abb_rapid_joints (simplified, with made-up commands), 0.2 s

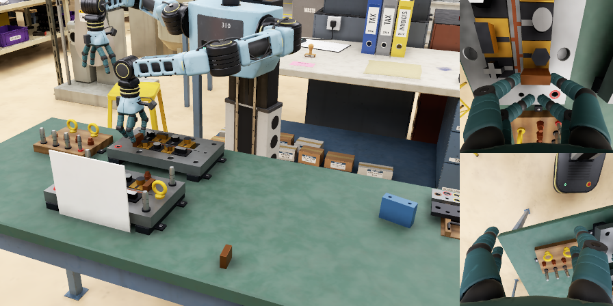R joints 64 112 -56 130 -77 91 111, 303 -421 217, 0 0 -100, 0 100 0, 112, tips 19 -66 131, 19 66 131, -19 66 131, -19 -66 131. L joints 86 -4 -99 69 -92 80 88, 463 -90 83, 3 1 -100, 97 25 3, 38, tips 19 26 131, 19 -28 131, -19 -10 127, -19 9 127. Torso joints 740. Base. Camera 1420 997 717, -73 -53 -44, -59 80 1
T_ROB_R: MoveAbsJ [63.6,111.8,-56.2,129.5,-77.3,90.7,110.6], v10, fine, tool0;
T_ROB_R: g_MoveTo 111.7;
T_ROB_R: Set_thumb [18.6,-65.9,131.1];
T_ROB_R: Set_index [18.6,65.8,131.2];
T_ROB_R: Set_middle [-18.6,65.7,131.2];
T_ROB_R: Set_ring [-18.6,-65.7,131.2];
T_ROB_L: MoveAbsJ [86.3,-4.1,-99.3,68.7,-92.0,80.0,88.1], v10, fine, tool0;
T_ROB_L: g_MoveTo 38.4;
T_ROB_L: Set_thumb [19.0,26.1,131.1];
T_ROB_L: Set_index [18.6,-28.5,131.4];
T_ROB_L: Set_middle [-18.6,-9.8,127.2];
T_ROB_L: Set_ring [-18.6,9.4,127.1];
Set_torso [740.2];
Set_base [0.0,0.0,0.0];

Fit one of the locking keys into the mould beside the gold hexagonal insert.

T_ROB_R: MoveAbsJ [63.6,111.9,-56.2,129.6,-77.2,90.6,110.6], v10, fine, tool0;
T_ROB_R: Set_thumb [18.6,-65.8,131.2];
T_ROB_R: Set_index [18.6,65.7,131.2];
T_ROB_L: MoveAbsJ [85.0,-4.4,-98.8,66.0,-90.7,79.9,85.5], v60, fine, tool0;
T_ROB_L: g_MoveTo 23.3;
T_ROB_L: Set_thumb [19.0,14.0,128.1];
T_ROB_L: Set_index [18.6,-8.5,126.2];
T_ROB_L: Set_middle [-18.6,-10.2,127.4];
T_ROB_L: Set_ring [-18.6,9.8,127.3];
Set_base [0.0,0.1,0.0];
